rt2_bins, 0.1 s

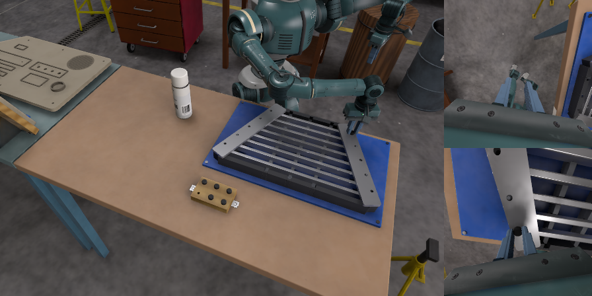R 529 2 82, 0 0 -100, -48 -88 0, 17. L 326 246 208, 0 0 -100, 38 -92 -1, 28. Base. Camera 1034 -827 936, -58 30 -75, 47 89 0

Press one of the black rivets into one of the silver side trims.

0 128 128 128 128 128 128 255 128 128 128 128 128 128 190 128 128 128
